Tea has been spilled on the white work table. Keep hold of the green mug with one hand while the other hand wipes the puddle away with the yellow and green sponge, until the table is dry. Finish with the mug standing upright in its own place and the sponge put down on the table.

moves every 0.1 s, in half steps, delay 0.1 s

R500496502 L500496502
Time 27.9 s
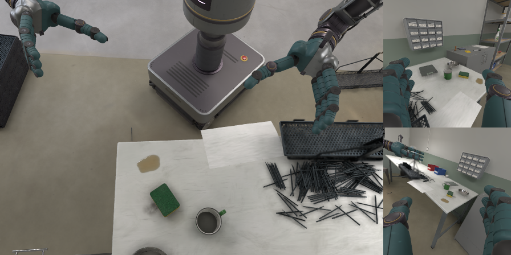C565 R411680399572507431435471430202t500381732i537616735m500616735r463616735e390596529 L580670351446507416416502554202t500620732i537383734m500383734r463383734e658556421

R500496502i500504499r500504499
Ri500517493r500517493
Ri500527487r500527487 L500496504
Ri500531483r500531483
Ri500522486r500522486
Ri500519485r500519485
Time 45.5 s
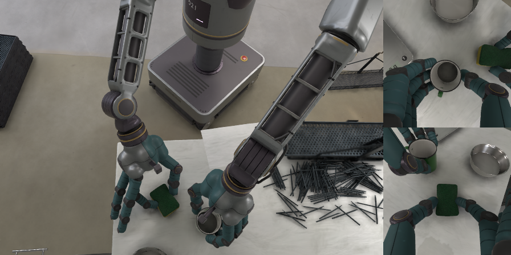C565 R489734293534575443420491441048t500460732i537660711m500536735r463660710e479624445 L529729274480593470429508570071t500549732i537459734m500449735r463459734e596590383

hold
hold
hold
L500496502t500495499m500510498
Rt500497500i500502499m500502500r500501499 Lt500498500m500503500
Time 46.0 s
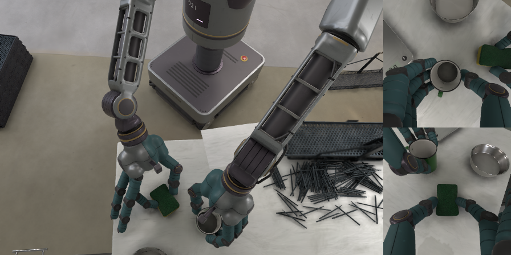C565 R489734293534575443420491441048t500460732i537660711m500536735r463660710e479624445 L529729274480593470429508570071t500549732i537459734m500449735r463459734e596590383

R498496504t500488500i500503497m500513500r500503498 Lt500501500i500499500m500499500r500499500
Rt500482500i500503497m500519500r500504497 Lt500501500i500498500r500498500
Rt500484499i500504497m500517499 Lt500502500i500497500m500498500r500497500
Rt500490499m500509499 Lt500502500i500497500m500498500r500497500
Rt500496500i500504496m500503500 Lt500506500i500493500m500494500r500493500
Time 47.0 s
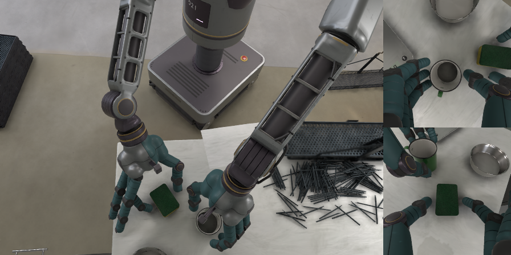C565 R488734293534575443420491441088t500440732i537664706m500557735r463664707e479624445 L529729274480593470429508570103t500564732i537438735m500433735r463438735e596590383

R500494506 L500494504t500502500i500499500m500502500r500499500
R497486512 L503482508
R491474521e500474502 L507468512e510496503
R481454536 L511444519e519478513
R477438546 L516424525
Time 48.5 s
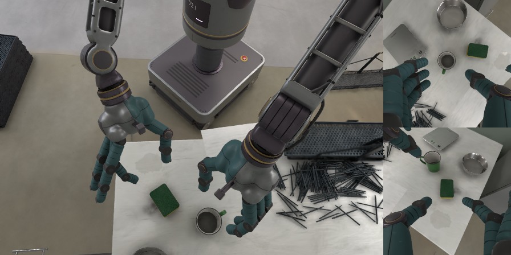C565 R478706311533575442420491441088t500440732i537664706m500557735r463664707e470586456 L535697283480593469429508570105t500568732i537435734m500434735r463435734e605567397

hold
hold
hold
hold
hold
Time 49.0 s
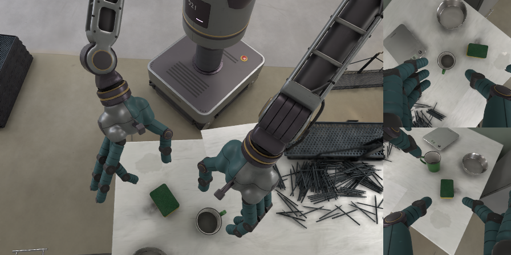C565 R478706311534575443420491441088t500440732i537664706m500557735r463664707e470586456 L535696283480593470429508570105t500568732i537435734m500434735r463435734e605567397

hold
hold
hold
hold
hold
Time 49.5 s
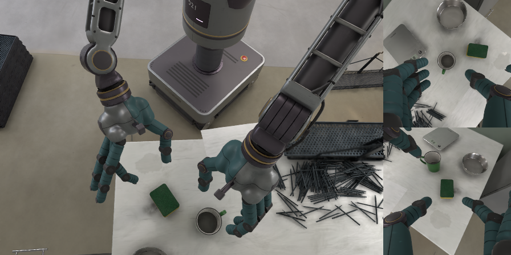C565 R478706310534575443420491441088t500440732i537664706m500557735r463664707e470586456 L535696283480593470429508570105t500568732i537435734m500434735r463435734e605567397

hold
hold
hold
hold
hold
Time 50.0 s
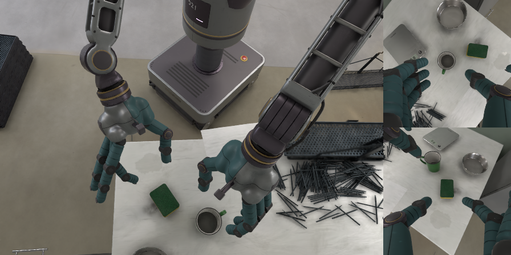C565 R478706310534575443420491441088t500440732i537664706m500557735r463664707e470586456 L535696283480593470429508570105t500568732i537435734m500434735r463435734e605567397

done
